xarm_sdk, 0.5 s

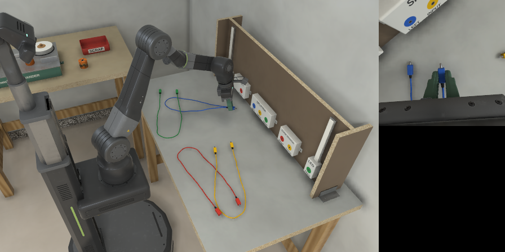R 642 81 905, 20 -13 -97, -53 -85 0, 12. Base. Camera 9 -954 1902, 28 68 -68, 93 -38 0
arm.set_servo_cartesian([641.8, 81.1, 904.9, 179.8, -13.7, -32.3])
arm.set_gripper_position(91)
base.move(0.0, 0.0, 0.0)

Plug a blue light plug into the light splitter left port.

arm.set_servo_cartesian([684.5, 68.4, 903.6, 179.7, -13.6, -2.2])
arm.set_gripper_position(0)
base.move(-0.2, -0.1, 0.0)
